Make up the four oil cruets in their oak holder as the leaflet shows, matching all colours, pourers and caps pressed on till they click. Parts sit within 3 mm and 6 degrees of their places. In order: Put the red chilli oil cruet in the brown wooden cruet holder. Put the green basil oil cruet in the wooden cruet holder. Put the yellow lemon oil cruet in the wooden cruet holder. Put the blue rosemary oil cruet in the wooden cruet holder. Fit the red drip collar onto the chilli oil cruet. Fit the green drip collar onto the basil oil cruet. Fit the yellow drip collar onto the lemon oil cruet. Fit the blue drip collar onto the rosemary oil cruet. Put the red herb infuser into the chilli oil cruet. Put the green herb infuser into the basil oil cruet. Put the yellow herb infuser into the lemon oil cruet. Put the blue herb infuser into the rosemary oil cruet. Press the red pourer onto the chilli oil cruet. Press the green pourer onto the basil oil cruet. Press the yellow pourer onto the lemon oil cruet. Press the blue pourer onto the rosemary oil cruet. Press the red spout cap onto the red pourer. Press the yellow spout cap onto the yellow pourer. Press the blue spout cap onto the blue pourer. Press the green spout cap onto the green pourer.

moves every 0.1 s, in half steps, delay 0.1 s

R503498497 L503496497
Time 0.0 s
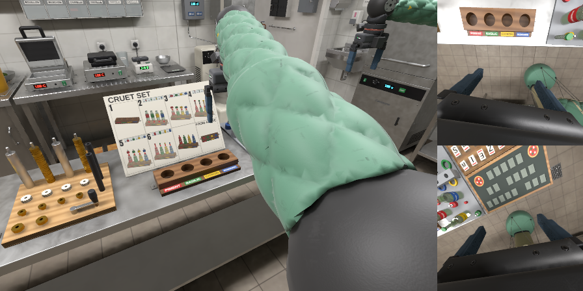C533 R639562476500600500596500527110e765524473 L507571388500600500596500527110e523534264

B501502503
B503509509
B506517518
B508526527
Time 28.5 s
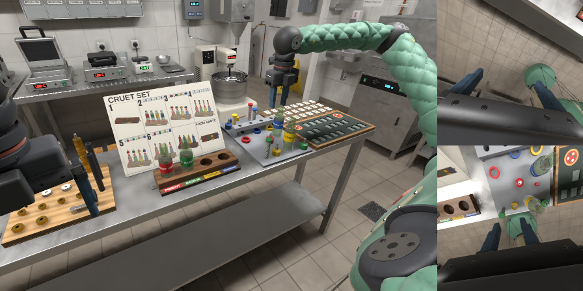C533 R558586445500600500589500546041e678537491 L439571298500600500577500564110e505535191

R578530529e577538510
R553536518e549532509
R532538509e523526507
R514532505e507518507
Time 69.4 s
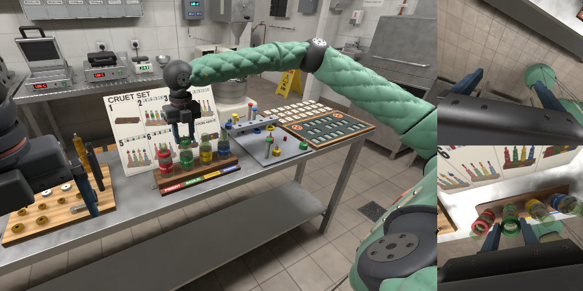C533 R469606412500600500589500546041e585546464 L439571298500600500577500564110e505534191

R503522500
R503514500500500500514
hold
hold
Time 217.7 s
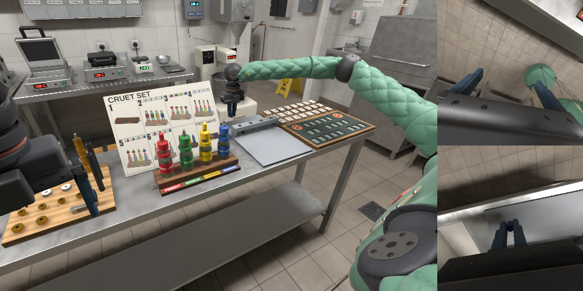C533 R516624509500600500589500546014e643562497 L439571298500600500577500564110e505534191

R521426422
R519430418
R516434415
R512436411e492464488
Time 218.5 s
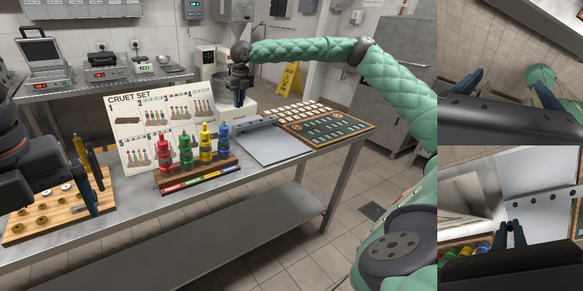C533 R520598473500600500589500546014e645546493 L439571298500600500577500564110e505535191

R486450404
R480452402
R474456402e442468472
R470462407e437468468
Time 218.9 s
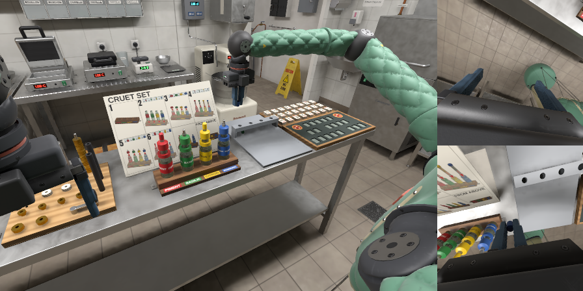C533 R515588453500600500589500546014e637538488 L439571298500600500577500564110e505534191

R465466407e431472466
R462474413e429482466
R462484423e432488469
R465496437e437494471
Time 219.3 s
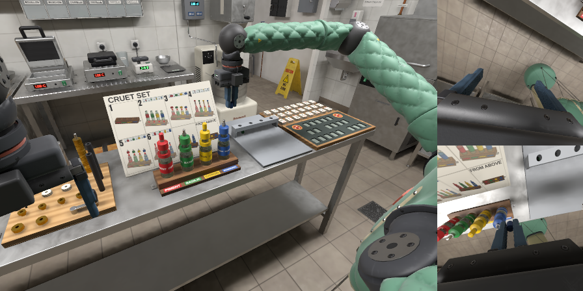C533 R507583434500600500589500546014e625533481 L439571298500600500577500564110e505534191

R476512457
R489522474
R497522489
R501516496
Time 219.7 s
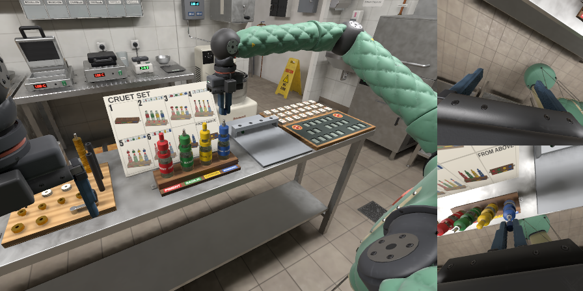C533 R503587428500600500589500546014e619533479 L439571298500600500577500564110e505534191

R503508500
hold
R503498500
hold
hold
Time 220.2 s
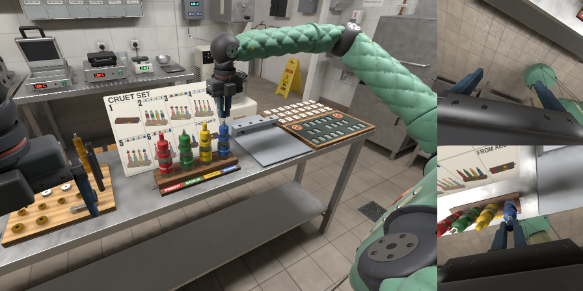C533 R503588428500600500589500546014e619534479 L439571298500600500577500564110e505534191

R503504500
R503510500
R503514500
R503510500
R503504500
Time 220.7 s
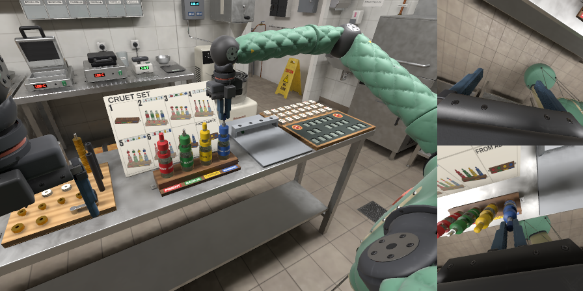C533 R503591428500600500589500546014e619535480 L439571298500600500577500564110e505534191

hold
hold
R503506500
R503516500
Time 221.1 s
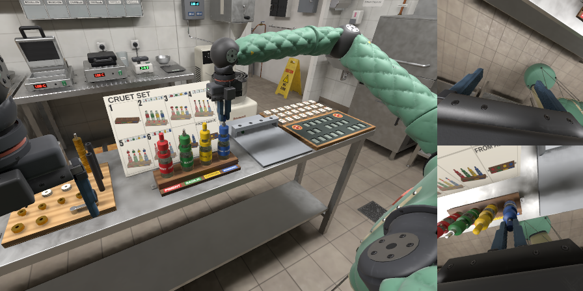C533 R503592428500600500589500546014e619536480 L439571298500600500577500564110e505534191

R504520501
R504516501
R504510498
hold
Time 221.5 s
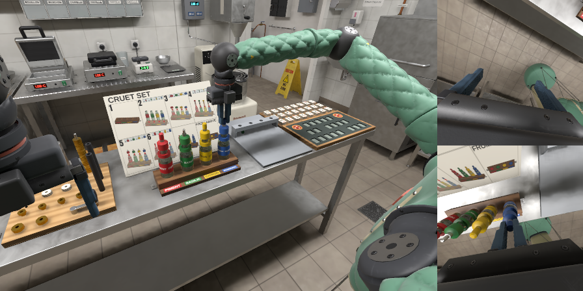C533 R503595428500600500589500546014e618537481 L439571298500600500577500564110e505534191

R503504500
R503500500499498499514
hold
R503498500500500500500
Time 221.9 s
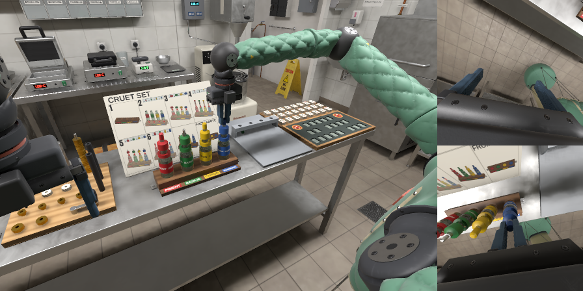C533 R503595428500600499589500546014e618538481 L439571298500600500577500564110e504535191

hold
R504496498
Re488498495
hold
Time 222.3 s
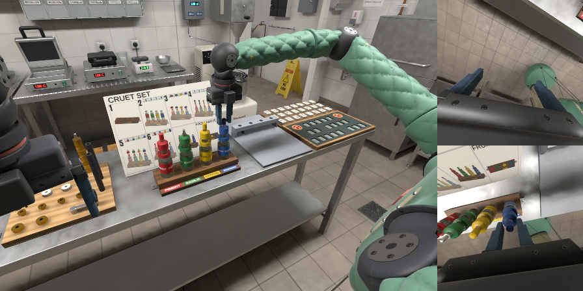C533 R503595428500600500589500546028e618537481 L439571298500600500577500564110e505534191

hold
hold
R503484500
R503470500
R506456502500504503500
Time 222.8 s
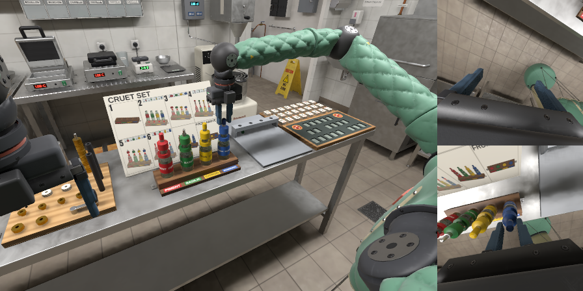C533 R503593428500600499589500546028e619536480 L439571298500600500577500564110e505534191

R509454508498508506500
R512464516494516513500
R513482525493524517540
R514492529491528522540e548508521
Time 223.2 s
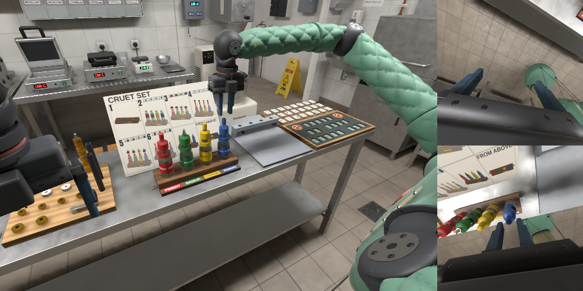C533 R504586430493600497592507538028e626535483 L439571298500600500577500564110e505534191

R514496529493528523540
R516498530494528524540
R516502530494530524540
R516506530497530524540
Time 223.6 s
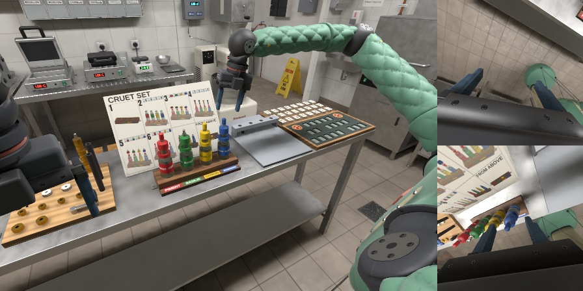C533 R507586437476597496595524518076e639536487 L439571298500600500577500564110e505534191

R516508533497528524523
R516508533500528524500
R516508533500528524500
R516508533503530524500e542502508
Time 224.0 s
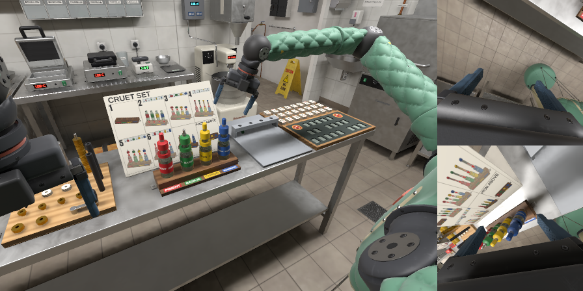C533 R509588444459591501591541497110e651538491 L439571298500600500577500564110e505535191

R518510534503530524500e539500505
R518508534506528524500
R519512536506528524500
R518512534507528522500
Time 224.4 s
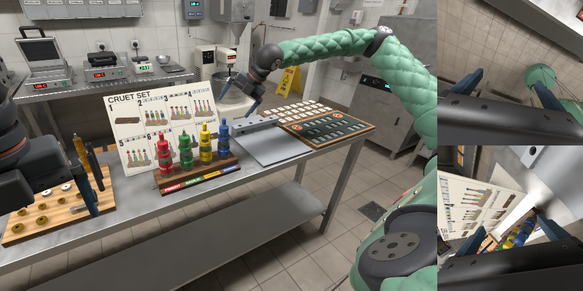C533 R512590451446583514581556480110e660538492 L439571298500600500577500564110e505535191

R518514537507530522500
R518512537510530522500
R521514537510528522500e512510505
R522516536513528522500
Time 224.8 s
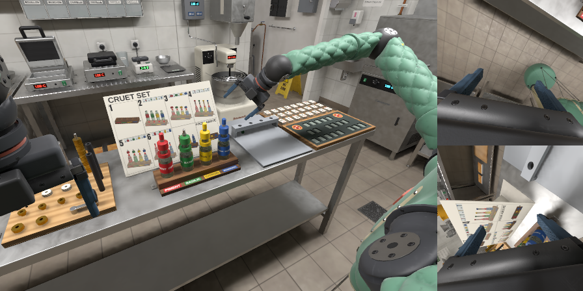C533 R516594459438572531565569468110e665540493 L439571298500600500577500564110e504534191

R522514536514530520500
R521516537514530520500
R522516538515530519500
R523518537517528517500
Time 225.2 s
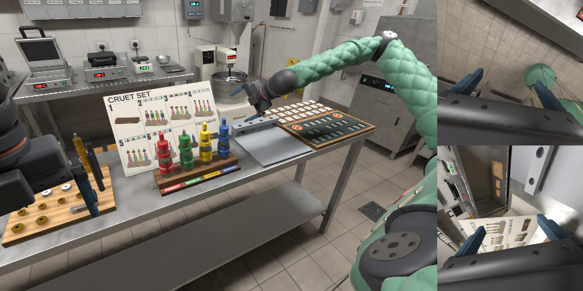C533 R519598467436559550546581463110e666544495 L439571298500600500577500564110e504534191

R523520537517528517500e476522506
R523522537518530516500e471520506
R526524537518530516500e466520505
R526528537519530514500
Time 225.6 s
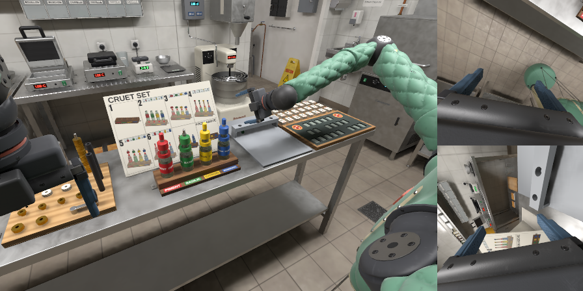C533 R524602475443544569528590466110e662548496 L439571298500600500577500564110e504535191

R526532534521528513500
R522538530519526512500
R521548524515522508500
R514550515509512505500
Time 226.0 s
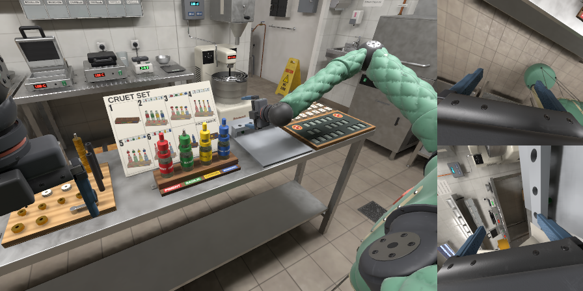C533 R528610482454529584513596475110e655555497 L439571298500600500577500564110e504534191

R506546505e473526503
R504534501
R504520498
R503508500
